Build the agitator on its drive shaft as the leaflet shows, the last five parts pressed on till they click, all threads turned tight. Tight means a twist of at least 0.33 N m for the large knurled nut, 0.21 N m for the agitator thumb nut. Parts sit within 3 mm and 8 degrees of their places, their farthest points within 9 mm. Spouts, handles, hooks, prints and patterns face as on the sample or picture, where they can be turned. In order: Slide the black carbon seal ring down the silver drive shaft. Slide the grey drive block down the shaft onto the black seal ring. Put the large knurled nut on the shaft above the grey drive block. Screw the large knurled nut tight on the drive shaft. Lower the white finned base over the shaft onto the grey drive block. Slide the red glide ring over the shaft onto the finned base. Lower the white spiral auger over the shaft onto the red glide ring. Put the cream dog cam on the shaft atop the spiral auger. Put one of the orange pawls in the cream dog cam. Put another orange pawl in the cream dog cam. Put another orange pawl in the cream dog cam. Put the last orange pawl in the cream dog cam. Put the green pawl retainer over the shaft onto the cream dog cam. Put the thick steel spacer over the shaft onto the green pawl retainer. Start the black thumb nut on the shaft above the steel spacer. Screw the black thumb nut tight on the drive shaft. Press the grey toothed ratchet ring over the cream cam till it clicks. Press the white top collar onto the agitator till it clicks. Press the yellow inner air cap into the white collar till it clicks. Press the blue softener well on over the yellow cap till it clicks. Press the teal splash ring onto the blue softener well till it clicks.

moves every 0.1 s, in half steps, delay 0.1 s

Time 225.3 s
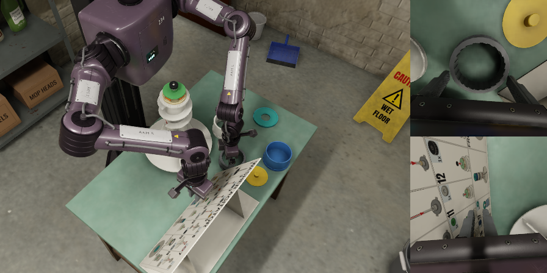C554 R498765376500600500422500562015e430665371 L531800435500600500513500401110e532683494

L522502504
L520500506
L514498505500500500487
L508498505
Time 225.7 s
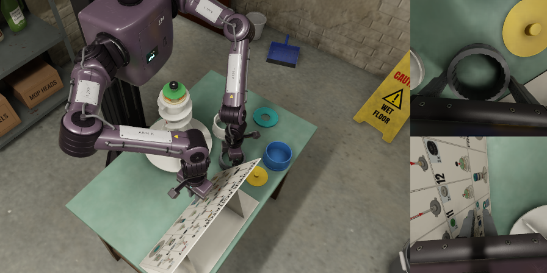C554 R498764376500600500422500562015e430665371 L535801436500600500513500401110e533683494

hold
hold
hold
hold
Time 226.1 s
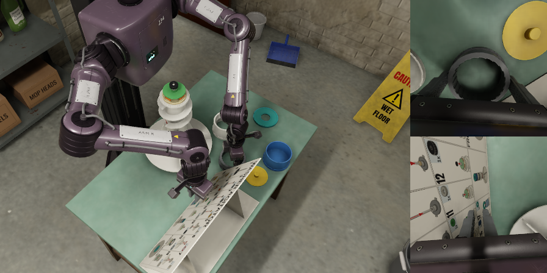C554 R498764376500600500422500562015e430665371 L536801436500600500513500401110e533683494

hold
hold
L500496502
L500484502
L500468502
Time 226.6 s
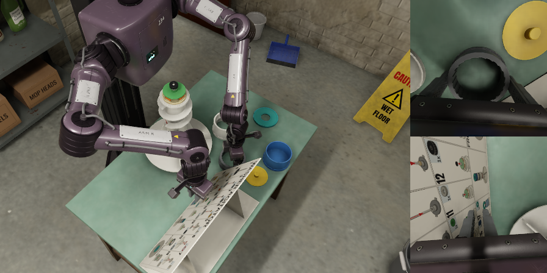C554 R498764376500600500422500562015e430665371 L536800436500600500513500401106e533682495

L498440502
L498412504
L498390504
L493380505
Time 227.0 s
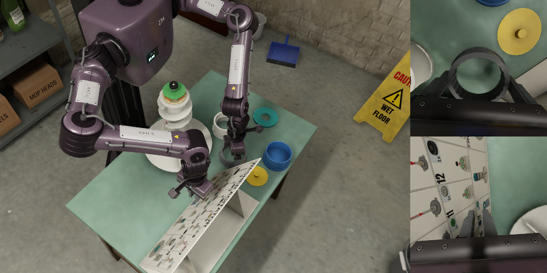C554 R498764376500600500422500562015e430665371 L535785436501600500513500401106e535670499

L491376505
L487376505
L483376506
L481378508
